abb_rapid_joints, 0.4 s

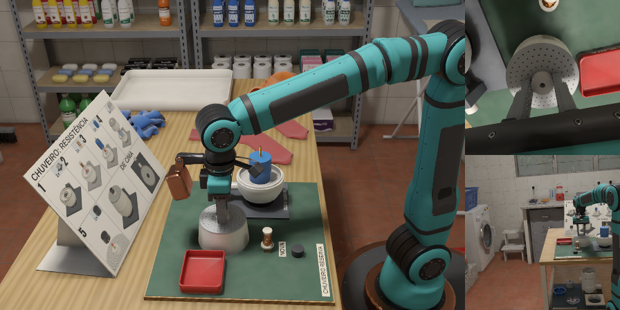R joints -14 -3 108 0 75 18, 604 137 90, 0 0 -100, 7 100 0, 31. Camera 564 1036 805, 1 -85 -53, -100 1 -3
MoveAbsJ [-14.1,-2.7,107.9,0.1,74.7,17.9], vmax, fine, tool0;
g_MoveTo 31.2;

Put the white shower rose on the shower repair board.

MoveAbsJ [-14.1,-2.7,108.0,0.1,74.7,17.9], vmax, fine, tool0;
g_MoveTo 48.2;
